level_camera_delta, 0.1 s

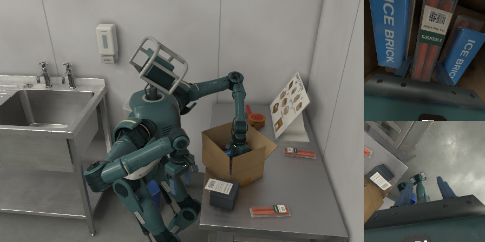R -22 870 982, 1 100 -1, -67 0 -74, 62. L 266 1130 1462, -2 100 1, -49 -2 87, 59. Base. Camera 1174, -1 52 86, 100 2 0

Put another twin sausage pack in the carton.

R500500500 L500493500 B500500500
